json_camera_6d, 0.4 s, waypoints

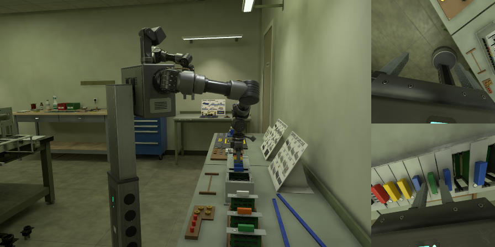R 305 214 1651, 2 99 15, -16 15 -98, 28. L 23 -190 2135, 2 99 15, 49 12 -86, 110. Base. Camera 605, -2 -99 -15
{"right": {"position": [0.305, 0.214, 1.651], "rotation": [0.987, 0.000, -0.161, -0.159, 0.148, -0.976], "gripper": 0.028}, "left": {"position": [0.023, -0.190, 2.135], "rotation": [0.870, -0.089, 0.484, 0.492, 0.119, -0.862], "gripper": 0.110}, "base": [0.000, 0.000, 0.000]}

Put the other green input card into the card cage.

{"right": {"position": [0.292, 0.193, 1.570], "rotation": [0.987, 0.002, -0.161, -0.159, 0.148, -0.976], "gripper": 0.028}, "left": {"position": [0.023, -0.191, 2.134], "rotation": [0.870, -0.090, 0.484, 0.492, 0.119, -0.862], "gripper": 0.110}, "base": [0.000, 0.000, 0.000]}
